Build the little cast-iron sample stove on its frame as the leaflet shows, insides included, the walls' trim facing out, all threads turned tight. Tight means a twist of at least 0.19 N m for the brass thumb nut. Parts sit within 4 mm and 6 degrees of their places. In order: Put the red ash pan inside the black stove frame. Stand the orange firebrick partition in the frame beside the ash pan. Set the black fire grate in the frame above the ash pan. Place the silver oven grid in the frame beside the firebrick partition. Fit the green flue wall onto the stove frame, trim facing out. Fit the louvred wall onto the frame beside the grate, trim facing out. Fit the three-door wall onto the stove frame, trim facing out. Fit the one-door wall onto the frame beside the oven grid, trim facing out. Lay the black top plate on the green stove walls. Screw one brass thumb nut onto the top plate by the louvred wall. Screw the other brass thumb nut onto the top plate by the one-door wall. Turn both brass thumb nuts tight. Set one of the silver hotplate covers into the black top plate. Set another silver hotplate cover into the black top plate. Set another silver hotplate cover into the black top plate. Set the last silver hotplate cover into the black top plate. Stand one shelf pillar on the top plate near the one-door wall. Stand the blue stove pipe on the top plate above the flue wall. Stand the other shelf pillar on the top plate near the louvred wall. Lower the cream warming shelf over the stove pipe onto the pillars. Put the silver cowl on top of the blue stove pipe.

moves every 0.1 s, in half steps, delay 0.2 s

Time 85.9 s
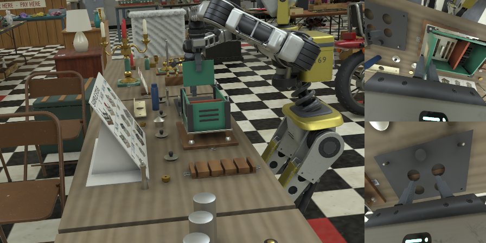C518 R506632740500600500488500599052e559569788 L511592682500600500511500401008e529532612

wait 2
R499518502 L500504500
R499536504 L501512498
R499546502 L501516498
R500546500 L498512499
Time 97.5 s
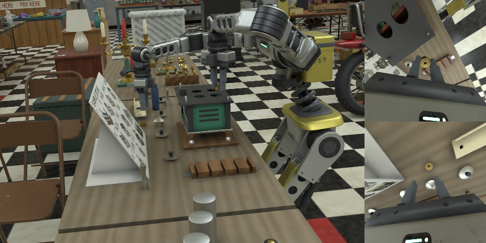C518 R455629683499600500513500599044e509572732 L527595615499600500573500432024e557533552

L512528516502498499500
R498500499 L503526505
L499512502
hold
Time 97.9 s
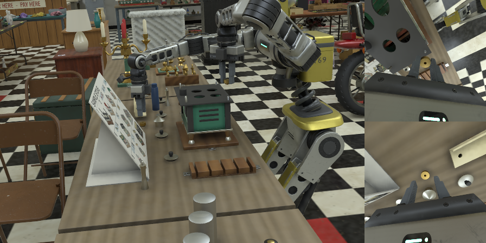C518 R451636688500600500514500599044e509574730 L535593627500600499578500438024e553528558

hold
hold
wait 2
R500516500500502500500 L500514500
R502532501 L500530500
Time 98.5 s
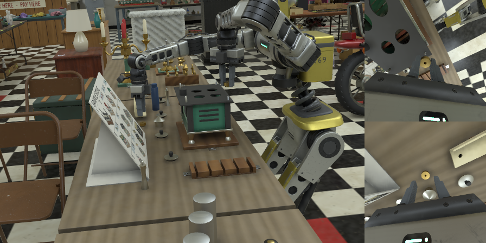C518 R451636688500600500514500599044e509574730 L535595627500600500578500438024e553528558

R502544501 L500538500
R500544500 L501534498
R500540500 L502530499
R500532500 L500524500
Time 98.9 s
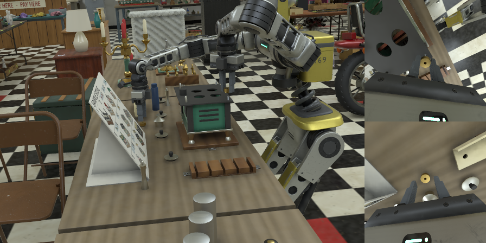C518 R451641688500600500515500599044e509577730 L535600627500600500578500438024e551530558

R500518500 L500512500
L500504500
hold
R500500500500500500460 L500500500
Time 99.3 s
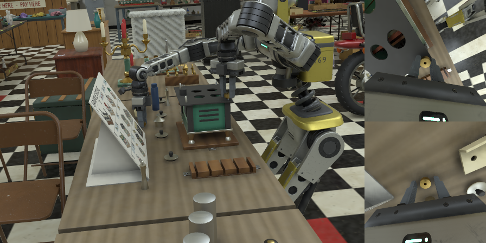C518 R451648688500600500515500599044e509580729 L535605627500600500578500438024e549532558

R500500500500500500460
R500500500500500500461
hold
hold
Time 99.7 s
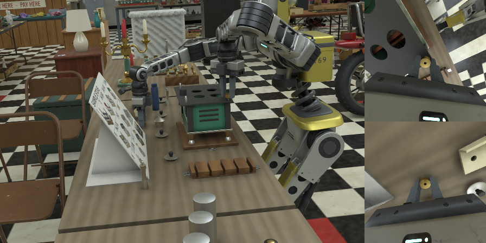C518 R451648688500600500515500599025e509580729 L535605627500600500578500438024e549532558

hold
L500502500
L500504500
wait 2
R500476500
R502450499500498500500
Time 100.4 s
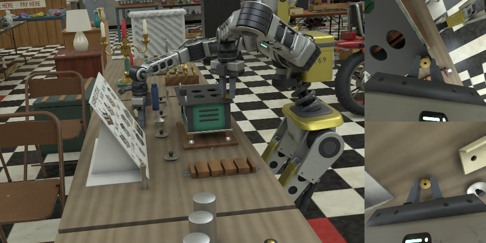C518 R451648688500600500515500599025e509580729 L535606627500600500578500438024e549532559

R512426495499490502500
R525414490500480500500
R540402484500468500500
R551398479500458500500
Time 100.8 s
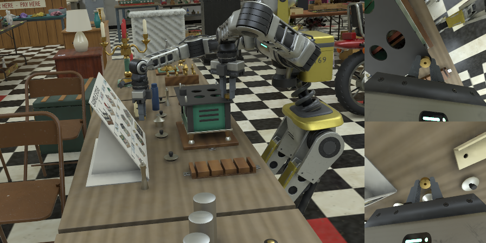C518 R452639687499600500512500599025e509576731 L535606627500600500578500438024e549532558

R559400475500454500500
R567406469499454502500
R577418463499454504500
R586428459498454506500
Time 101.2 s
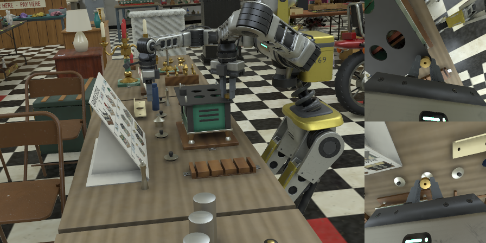C518 R463618683499600500484500599025e510566738 L535606627500600500578500438024e549532558

R593440455496454505500
R600450453495454505500
R605458465496454505500
R611460483497454503500
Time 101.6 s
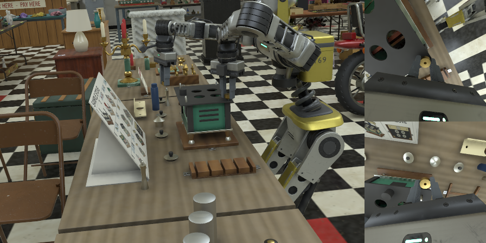C518 R480602674494600497451500587025e512559741 L535606627500600500578500438024e549532558

R612464506501456498500e511478520
R610468528504458495500e515478527
R607474548508460492500e518484534
R600482559511464491500e519490536
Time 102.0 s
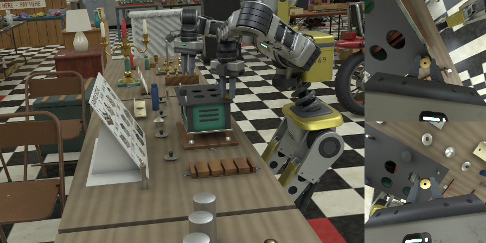C518 R504593670493600493425499566025e513555744 L535606627500600500578500438024e549532558

R581496551508472492500e518496534
R560512539508480494500
R533528522505488497500
R512534508
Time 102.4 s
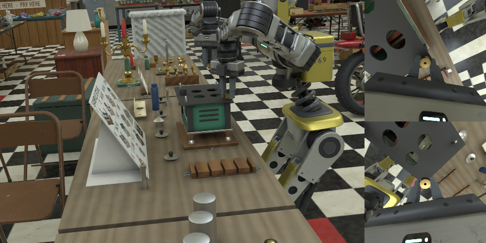C518 R523589680498600497411499546025e517552752 L535606627500600500578500438024e549533558

R502524501
R499510498
hold
hold
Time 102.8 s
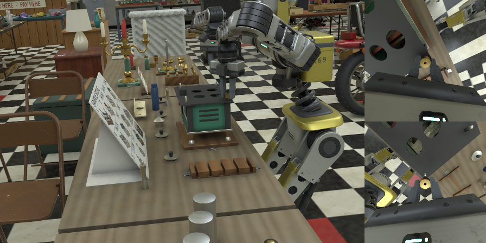C518 R529595684500600500408500540025e518555754 L535606627500600500578500438024e549532558

R500500500
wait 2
R500516500
R500532500501500498500
R502536501
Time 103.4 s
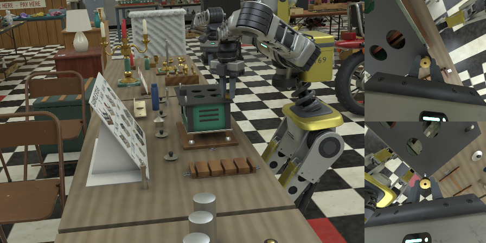C518 R529595684499600500408500540025e518555754 L535606627500600500578500438024e549532558

R500534500
R500530500
R500524500
R500512500
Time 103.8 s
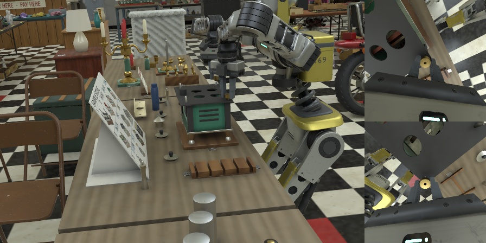C518 R529603684501600500408500540025e517560754 L535606627500600500578500438024e549532558

R500504500
hold
hold
R500502500
R500504500
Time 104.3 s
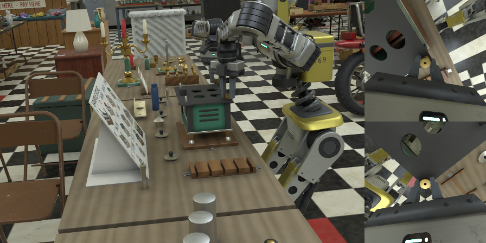C518 R529606684500600500408500540025e517562754 L535606627500600500578500438024e549532558

R500504500
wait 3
R500504500500508500500 L499502498500508500500
R500504500500546500500 L499502498500544500500
R500504500500586500500e503488503 L499502498500582500500e495514496
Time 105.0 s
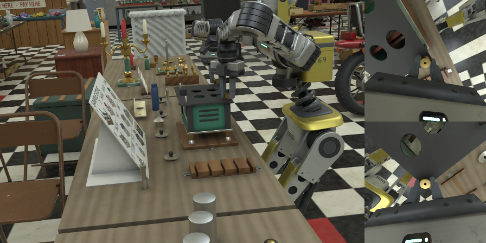C518 R529606684500600500408500540025e517562755 L535606627500600500578500438024e549532558

R500504500500606500500 L498502499500602500500
R500504500500610500500 L498502499500608500500
R500504500501612498500e503486503 L498502499500608500500
R500504500500612500500 L498502499500608500500
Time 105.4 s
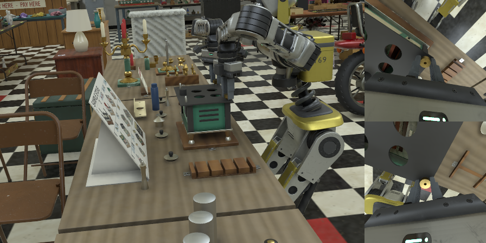C518 R529606684500600500440500580025e518560755 L535606627500600500539500408024e548535558

R500504500500610500500 L498502499500608500500e495516496
R500504500500610500500 L498502499500608500500
R500504500500612500500 L500502500500608500500
R500504500500612500500e504484501 L500502500500608500500
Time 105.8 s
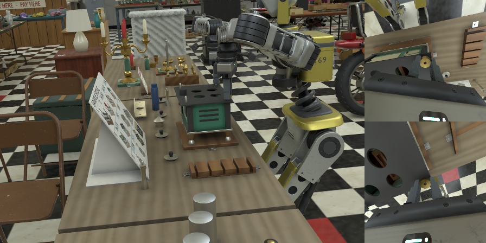C518 R529606684500600500517500598025e518557755 L535606627500600500461500408024e546539557

R500504500500612500500 L500502500500608500500
R500504500500612500500 L500502500500606500500e494516498
R500504500500612500500 L500500500500606500500
R500502500500610500500e505484505 L500500500500608500500
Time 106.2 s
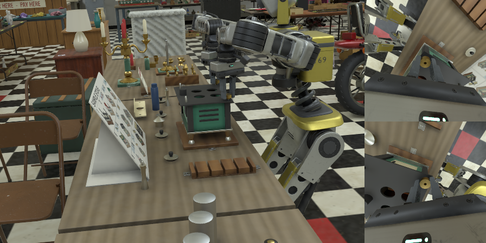C518 R529606684500600500584500555025e519554755 L535606627500600500407500463024e545544556

R500502500500610500500 L500500500500608500500
R500502500500612500500 L500500500500606500500e496514499
R500502500500612500500 L500500500500606500500
R500502500500612500500e506482502 L500500500501606498500
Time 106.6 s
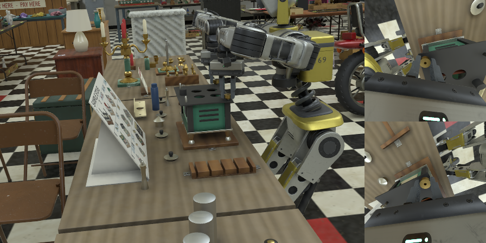C518 R529606684500600500597500477025e520551756 L535606627500600500409500541024e543548555

R500502500500610500500 L500500500501606498500
R500502500500610500500 L500500500500606500500e496512499
R500502500500610500500 L500500500500606500500
R500502500500610500500 L500500500500608500500
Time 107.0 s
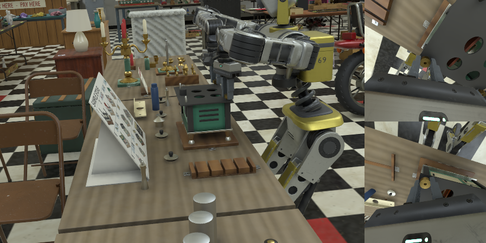C518 R529606684500600500549500413025e521547756 L535606627500600500464500593024e542551555

R500502500500610500500e506480500 L500500500500608500500e498512499
R500502500500610500500 L500500500500606500500
R500502500500610500500 L500500500500606500500
R500502500500602500500 L501500498501600498500
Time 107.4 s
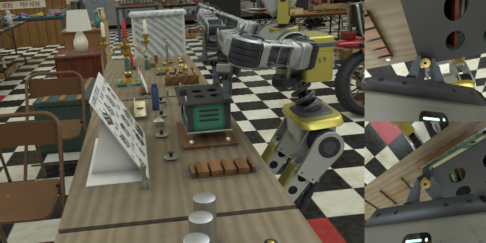C518 R529606684500600500470500405025e522544756 L535606627500600500542500591024e542554555

R500502500500564500500 L501500498500562500500e501504498
R500502500500524500500 L501500498500522500500
hold
hold
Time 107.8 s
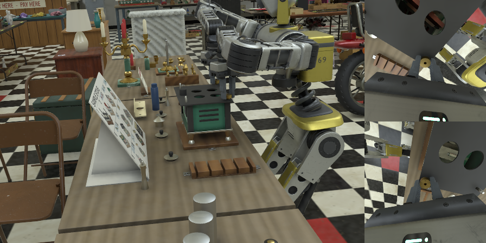C518 R529606684500600500417500445025e523541755 L535606627500600500588500547024e541557555

R500502500500500500510 L501500498500500500511
hold
hold
hold
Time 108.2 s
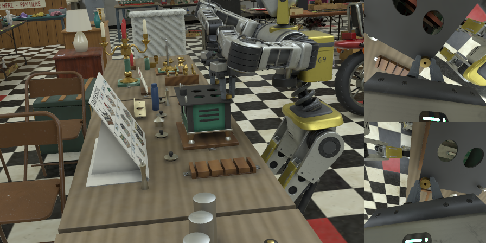C518 R529606684500600500415500447033e523541755 L535606627500600500589500545029e541556555

R500500500500492500500 L499500502500492500500
R500500500500456500500e500502500 L500500500500456500500
R500500500500418500500 L500500500500418500500
R500500500500400500500 L500500500500400500500
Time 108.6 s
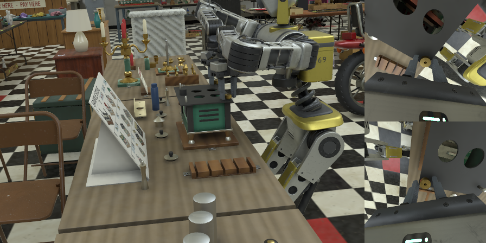C518 R529606684500600500417500445035e523541755 L535606627500600500588500547035e541556555

R500500500500398500500 L500500500500396500500e504482501
R500500500500396500500 L500500500500396500500
R500500500500396500500 L500500500500396500500
R500500500500396500500e498512501 L500502500500396500500e504484501
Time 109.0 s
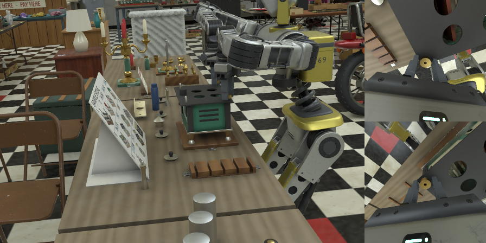C518 R529606684501600500469500405035e522544756 L535606627500600500540500592035e542554555

R500500500500396500500 L500500500500396500500
R500500500500396500500 L500498500500396500500
R500500500498398499500 L500500500500394500500
R500500500498398499500e498512501 L500502500500394500500e506482502
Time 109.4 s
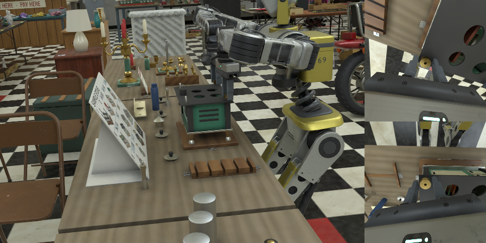C518 R529606684501600500544500410035e521547756 L535606627500600500464500593035e543551555

R500500500500396500500 L500500500500396500500
R500500500499396502500 L500498500500396500500
R500500500500396500500 L500500500500396500500e506482502
R500500500500396500500 L499500502500396500500
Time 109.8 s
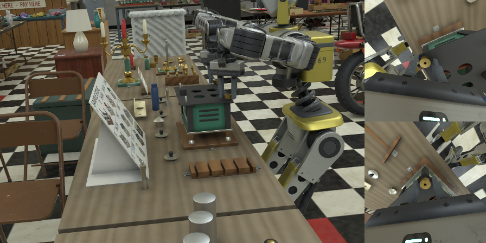C518 R529606684501600500594499466035e520550756 L535606627500600500409500541035e544547555

R500500500500396500500e497510497 L500500500500396500500
R500502500500398500500 L500500500500396500500
R500500500500398500500 L500500500500396500500
R500500500500396500500 L500500500500396500500e507480504
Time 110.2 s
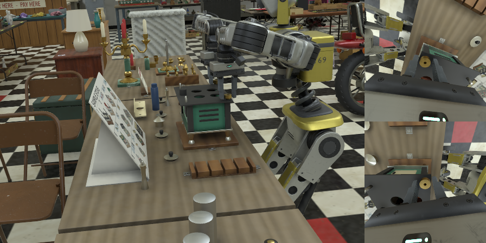C518 R529606684500600500595500533035e519554756 L535606627500600500403500475035e545544556

R500500500500396500500 L500500500500396500500
R500500500500396500500e498508499 L500500500498396499500
R500500500500396500500 L500500500498396499500
R500500500500396500500 L500500500500396500500
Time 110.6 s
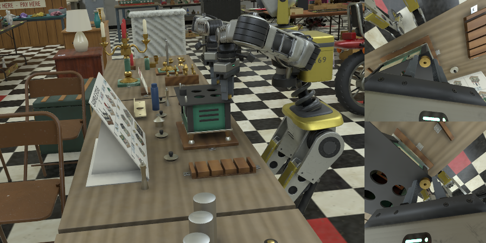C518 R529606684500600500545500589035e519557755 L535606627500600500448500414035e546540556

R500500500500396500500 L502500501500396500500e509476505
R500500500500396500500 L501500498500396500500
R500500500500398500500e498508499 L500500500499396502500
R501502498500398500500 L500500500500396500500
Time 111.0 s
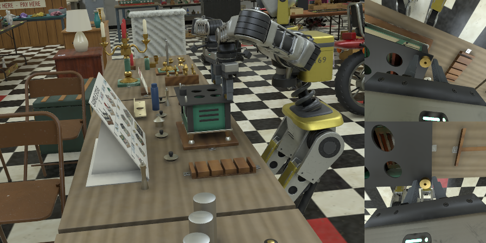C518 R529606684500600500461500592035e518559755 L535606627501600500532500405035e547536557

R500500500500404500500 L500500500500402500500
R500500500500438500500 L500500500498438499500
hold
L500500500500496500500
